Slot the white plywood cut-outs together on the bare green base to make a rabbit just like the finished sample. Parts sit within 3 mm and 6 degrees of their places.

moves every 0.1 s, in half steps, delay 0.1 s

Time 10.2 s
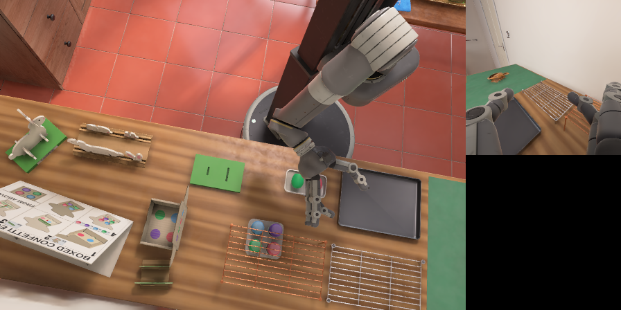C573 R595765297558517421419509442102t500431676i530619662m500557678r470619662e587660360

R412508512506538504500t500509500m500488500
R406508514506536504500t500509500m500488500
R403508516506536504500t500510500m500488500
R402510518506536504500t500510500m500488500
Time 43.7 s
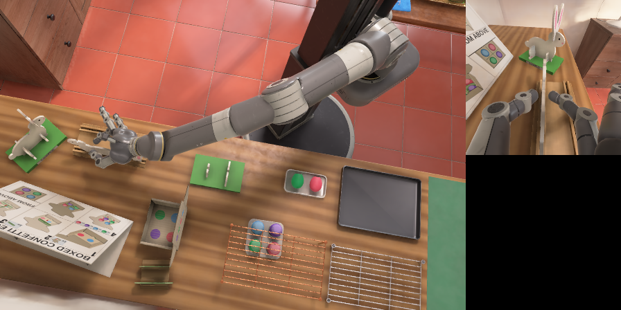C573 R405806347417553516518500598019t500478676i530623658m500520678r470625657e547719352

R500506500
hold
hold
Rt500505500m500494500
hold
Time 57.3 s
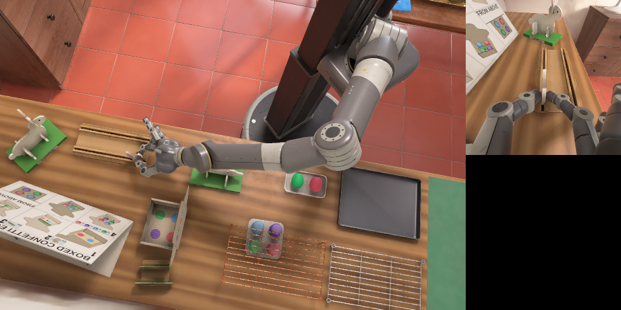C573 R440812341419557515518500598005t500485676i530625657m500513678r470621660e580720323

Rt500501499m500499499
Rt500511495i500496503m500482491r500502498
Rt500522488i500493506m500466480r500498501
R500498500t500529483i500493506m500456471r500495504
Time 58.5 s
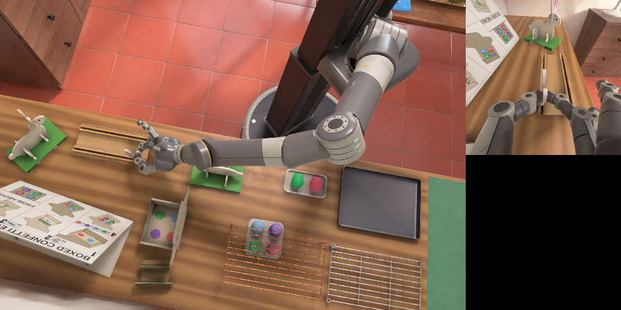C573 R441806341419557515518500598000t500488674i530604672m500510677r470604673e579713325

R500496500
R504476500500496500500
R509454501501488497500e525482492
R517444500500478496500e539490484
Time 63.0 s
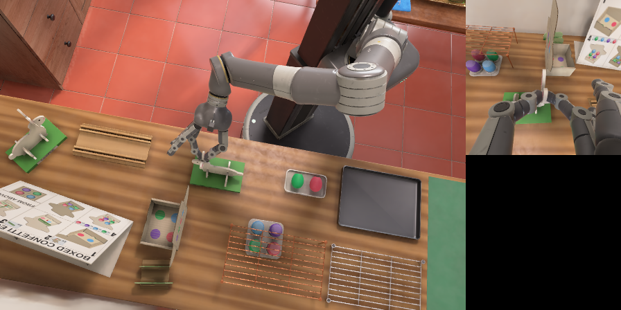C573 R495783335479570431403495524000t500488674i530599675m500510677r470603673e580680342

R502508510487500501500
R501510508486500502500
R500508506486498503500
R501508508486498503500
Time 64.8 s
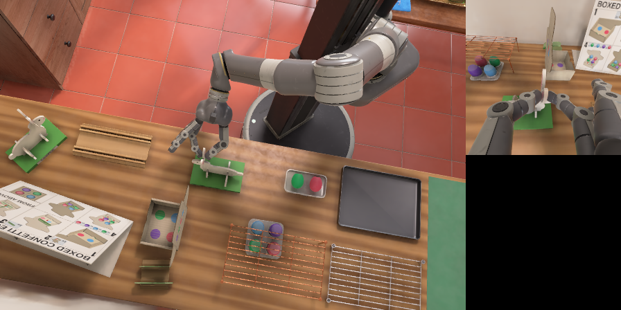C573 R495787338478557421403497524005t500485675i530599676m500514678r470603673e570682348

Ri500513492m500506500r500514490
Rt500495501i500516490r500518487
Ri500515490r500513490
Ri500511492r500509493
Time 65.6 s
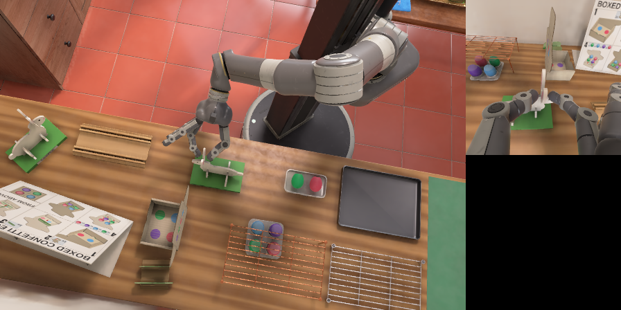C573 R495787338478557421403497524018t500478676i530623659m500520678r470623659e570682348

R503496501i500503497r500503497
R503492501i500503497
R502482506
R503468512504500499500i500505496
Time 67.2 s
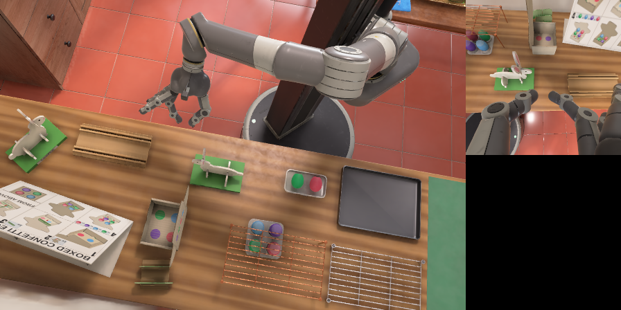C573 R481771360485584447403498523019t500478676i530625657m500520678r470622659e571679350

hold
hold
hold
hold
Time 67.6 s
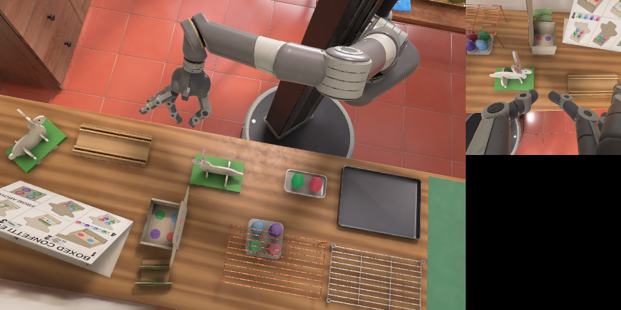C573 R481771360485584447403498524019t500478676i530625657m500520678r470622659e571678350

hold
hold
hold
hold
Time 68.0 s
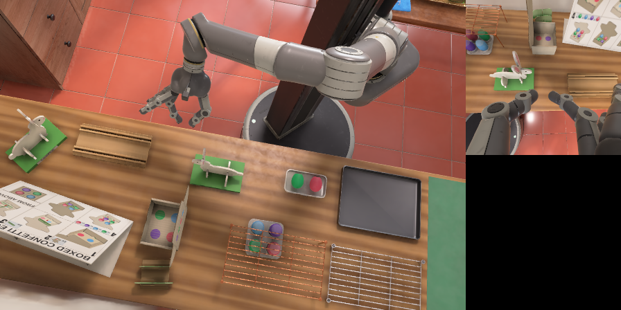C573 R481771360485584447403498524019t500478676i530625657m500520678r470622659e571678350

hold
hold
hold
hold
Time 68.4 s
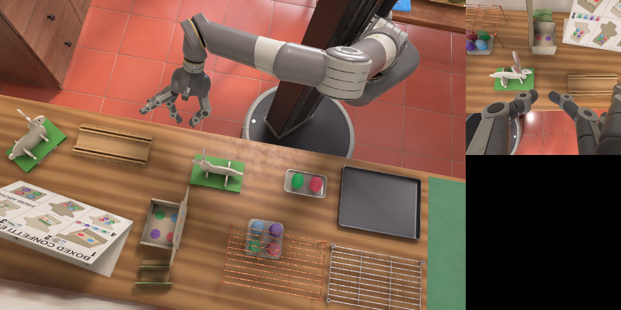C573 R481771360485584447403498524019t500478676i530625657m500520678r470622659e571678350

done
